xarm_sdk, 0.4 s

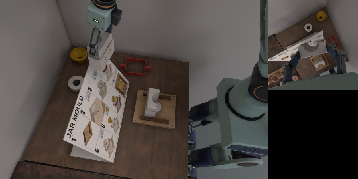R 584 -86 378, 16 -8 -98, -23 -97 4, 103. Base. Camera 422 391 893, 3 -51 -86, -99 -14 4
arm.set_servo_cartesian([583.8, -85.9, 377.8, 177.8, -9.9, -12.8])
arm.set_gripper_position(637)
base.move(0.0, 0.0, 0.0)

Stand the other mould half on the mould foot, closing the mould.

arm.set_servo_cartesian([520.3, -123.9, 334.0, 177.5, -9.0, -13.5])
arm.set_gripper_position(578)
